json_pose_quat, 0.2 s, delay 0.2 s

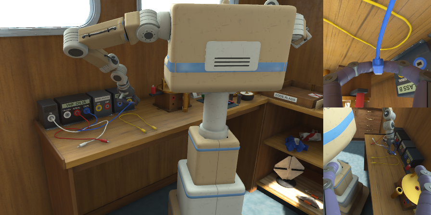R 319 -117 451, -26 86 -44, 93 34 11, 126, tips 0 -74 146, 0 74 147. L 349 353 89, 48 -22 -85, 42 91 0, 11, tips 0 15 129, 0 -12 130. Base. Camera -967 343 562, 93 -11 -35, -11 -99 2
{"right": {"position": [0.319, -0.117, 0.451], "rotation": [0.406, -0.461, -0.712, -0.341], "gripper": 0.126, "thumb": [0.000, -0.074, 0.146], "index": [0.000, 0.074, 0.147]}, "left": {"position": [0.349, 0.353, 0.089], "rotation": [0.267, 0.208, 0.939, -0.060], "gripper": 0.011, "thumb": [0.000, 0.015, 0.129], "index": [0.000, -0.012, 0.130]}, "base": [0.000, 0.000, 0.000]}

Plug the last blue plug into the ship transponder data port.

{"left": {"position": [0.366, 0.366, 0.098], "rotation": [0.272, 0.058, 0.960, -0.016], "gripper": 0.000, "thumb": [0.000, 0.008, 0.125], "index": [0.000, 0.002, 0.121]}}
